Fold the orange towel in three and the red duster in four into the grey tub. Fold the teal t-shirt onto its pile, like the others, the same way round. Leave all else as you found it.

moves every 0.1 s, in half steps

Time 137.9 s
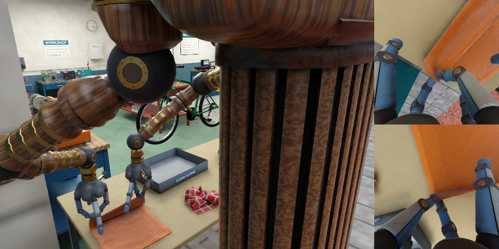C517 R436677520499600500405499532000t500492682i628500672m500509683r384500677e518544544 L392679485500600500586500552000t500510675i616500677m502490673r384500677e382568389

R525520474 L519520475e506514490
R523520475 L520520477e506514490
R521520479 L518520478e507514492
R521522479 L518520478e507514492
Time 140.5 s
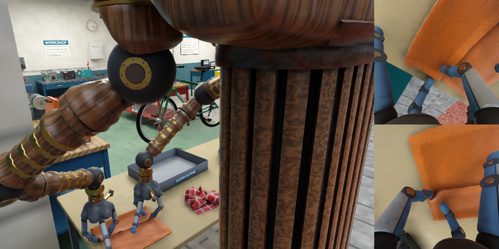C517 R447693507500600500405500532031t500475679i642500661m500526679r354500657e520555541 L402695473500600500586500552031t500526679i645500658m500475679r355500657e386577381

Ri505500496m500499500
Ri503500497 L502498499
R504496498 L504496498
Ri505500496
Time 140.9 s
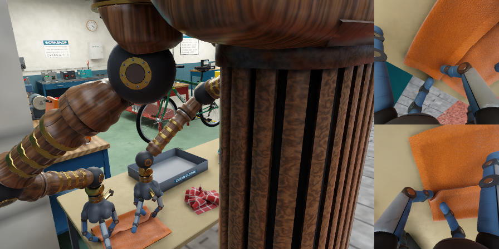C517 R447693507500600500405500532030t500475679i641500662m500525679r354500658e520555541 L402694472500600500586500552031t500526679i645500658m500475679r354500657e386577380

R504496498i503500497 L504498498
L504498498t500500501
R504496498i505500496 L504496498
Ri503500497 Lt500499500
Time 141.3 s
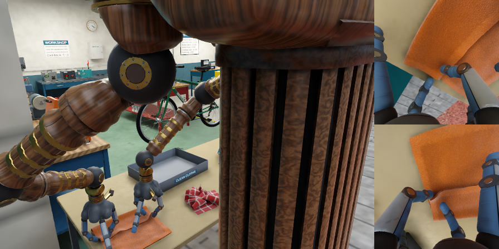C517 R447692507500600500405500532030t500475679i642500661m500525679r354500658e520555541 L402694472500600500586500552031t500526680i645500658m500475679r354500657e386577380

R504498498
Ri505500496
Ri503500497
hold
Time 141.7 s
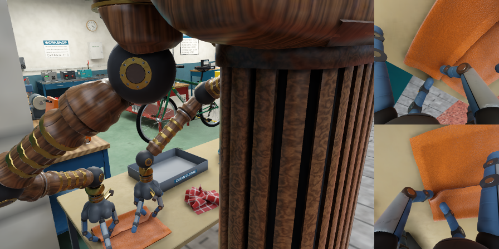C517 R448692507500600500405500532030t500475679i642500661m500525679r354500658e520555541 L402694472500600500586500552030t500525679i645500658m500475679r354500657e386577380

Ri505500496
R502496499t500497500i503500497m500503500 L504496498t500503499m500498500
R502486499t500491500m500508500 L504484498t500508499m500492500
R502474499t500488500i505500496m500512500e495482504 L502470499t500512500m500488500
